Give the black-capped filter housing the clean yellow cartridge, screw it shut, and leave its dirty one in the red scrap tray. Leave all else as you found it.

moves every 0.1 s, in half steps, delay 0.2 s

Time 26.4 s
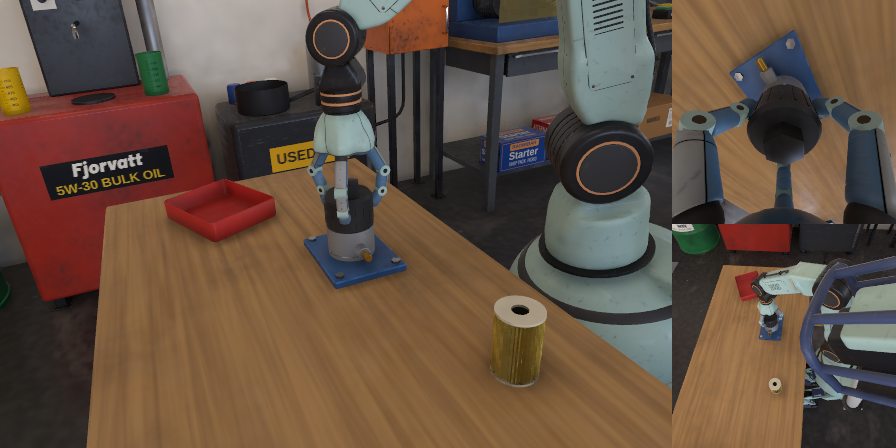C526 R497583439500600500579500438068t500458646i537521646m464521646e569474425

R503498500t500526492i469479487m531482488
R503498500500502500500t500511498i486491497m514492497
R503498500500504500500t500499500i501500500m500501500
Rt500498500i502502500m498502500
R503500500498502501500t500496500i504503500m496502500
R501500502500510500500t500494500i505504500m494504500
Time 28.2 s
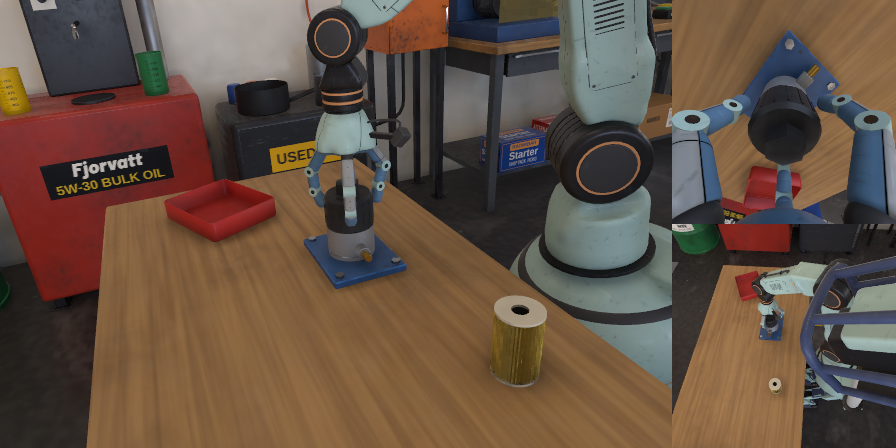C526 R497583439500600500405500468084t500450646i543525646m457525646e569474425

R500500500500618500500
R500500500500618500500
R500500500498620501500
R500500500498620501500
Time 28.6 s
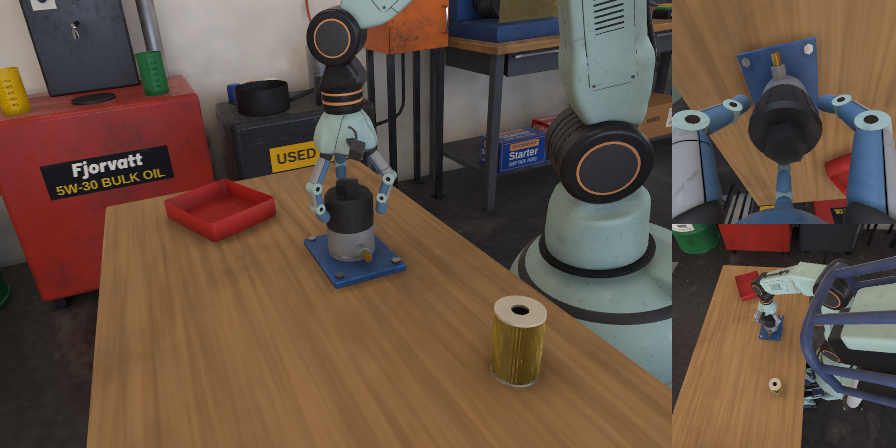C526 R497583439500600500416500554084t500450646i543525646m457525646e569474425

R500500500500616500500
R500500500500618500500
R500500500500618500500
R500500500500620500500
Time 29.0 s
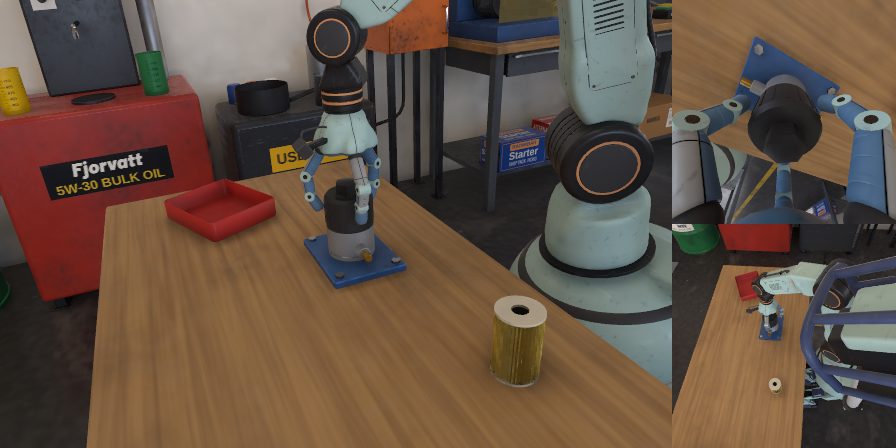C526 R497583439500600500489500599084t500450646i543525646m457525646e569474425

R500500500500616500500
R500500500500608500500
R500500500501568502500
hold
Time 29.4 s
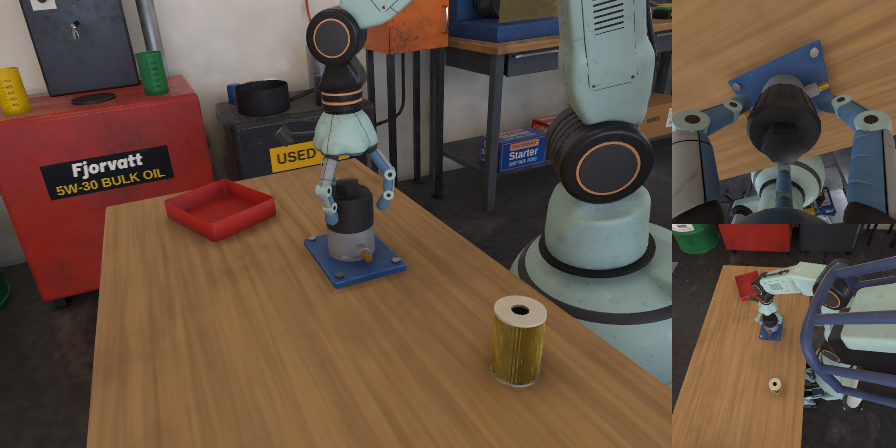C526 R497583439500600500560500580084t500450646i543525646m457525646e569474425

R500500500500504500500
hold
Rt500505500i496497500m504498500
R500500500500498500500
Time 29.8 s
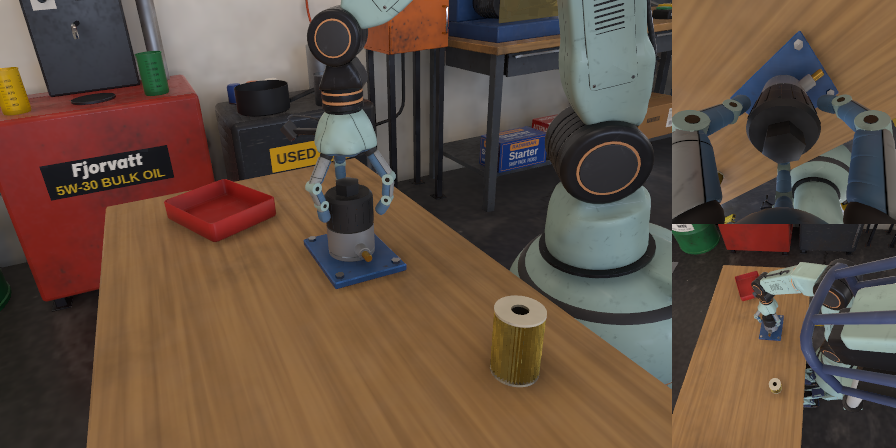C526 R497583439500600500576500565084t500450646i543525646m457525646e569474425

R500500500500496500500t500505500i496497500m504498500
Rt500505500i496498500m504498500
R500500500500490500500t500505500i496498500m504497500
R500500500500450500500t500499500i496498500m504497500
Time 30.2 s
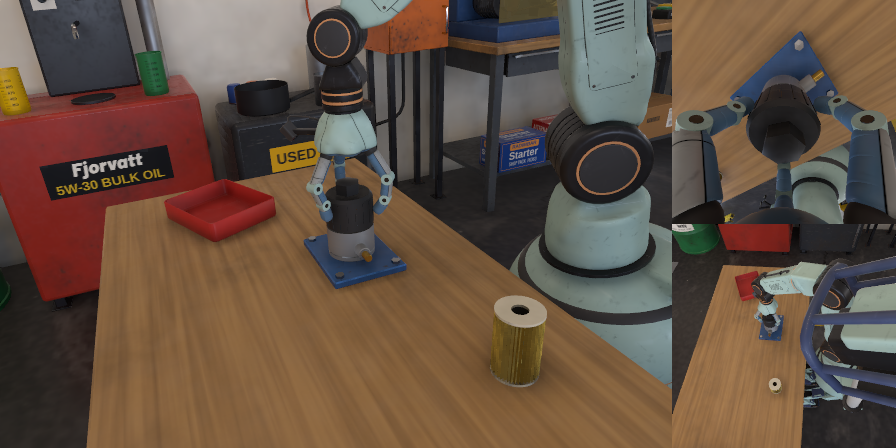C526 R497583439500600500574500567075t500454646i540523646m460523647e569474425

R500500500500408500500t500511498i486492497m514492497
R500500500500390500500t500523494i472484490m528484490
R500500500500386500500t500533489i463478482m538479482
R500498500500382500500t500530491i466479485m535480485
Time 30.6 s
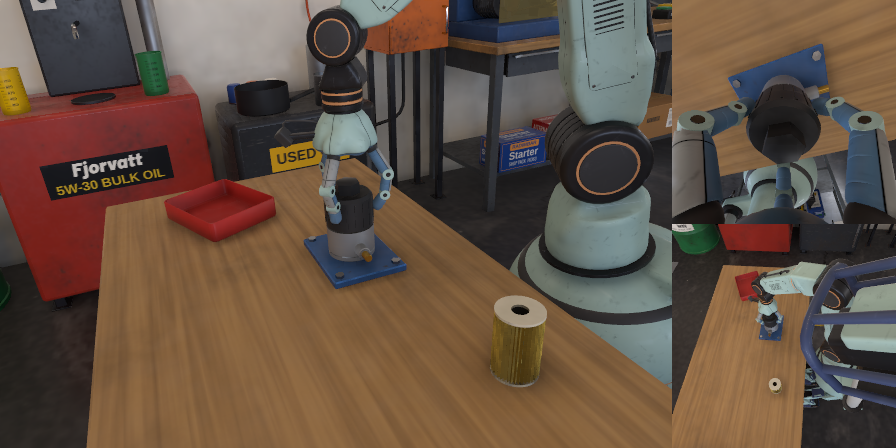C526 R497583439500600500527500596069t500457646i537522646m463521646e569474425

R500498500502382499500t500526492i469480487m532482487
R500498500502382499500t500523494i472482489m529483489
R502498499500382500500t500522494i474483490m526484490
R502498499500382500500t500520495i475484491m525485491
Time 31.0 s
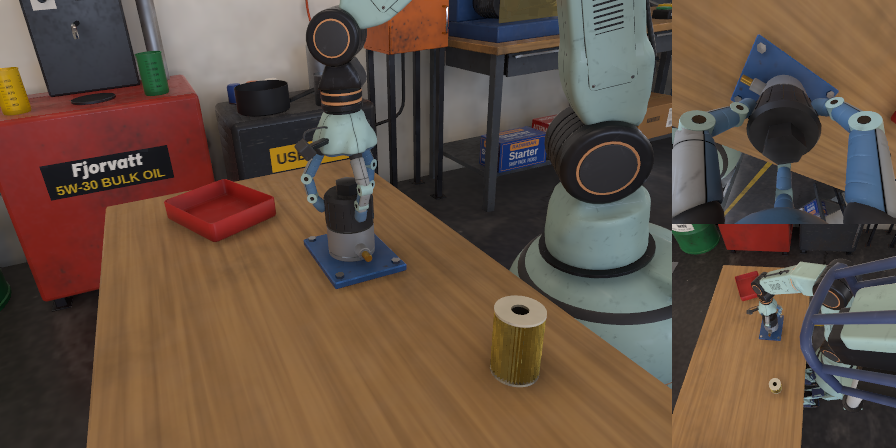C526 R497583439500600500451500587068t500458646i536521646m464522646e569474425

R500498500502380499500i476484492m524485492
R500498500502382499500t500519495
R503498500500380500500i477485492m523486492
R503498500500382500500
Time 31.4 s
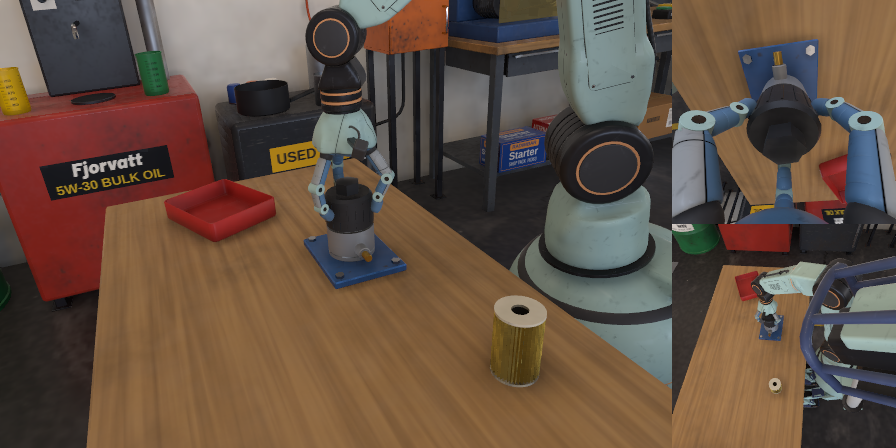C526 R497583439500600500401500516069t500457646i536521646m463521646e569474425

R502498499502382499500
R502498499502380499500i477484492
R501498502500382500500
R501498502500380500500m524486492
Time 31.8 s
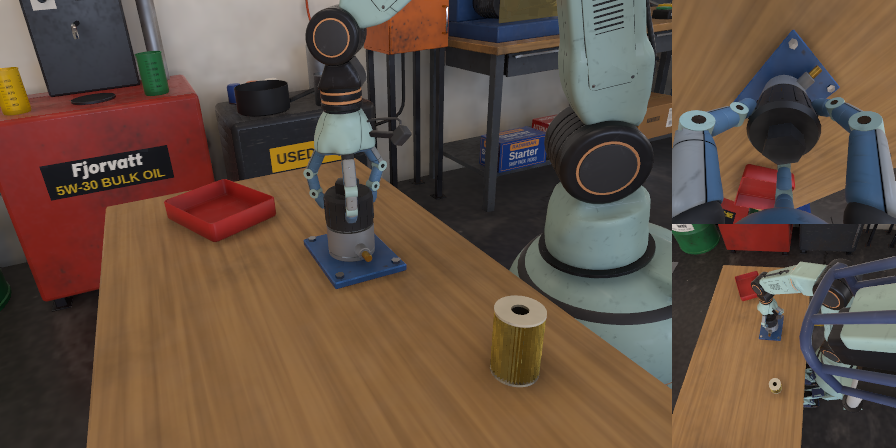C526 R497583439500600500425500434069t500457646i536522646m463521646e569474425

R503498500501380502500
R503498500501382502500
R501498502502382499500
R501498502502384499500
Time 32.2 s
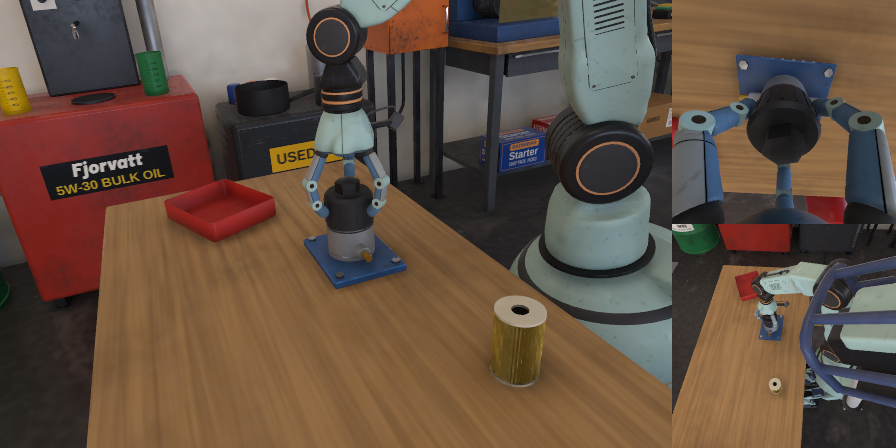C526 R497583439500600500505500400069t500457646i536522646m463521646e570474425

R501498502500392500500
R501498502500434500500i478483492
R500498500500476500500
hold
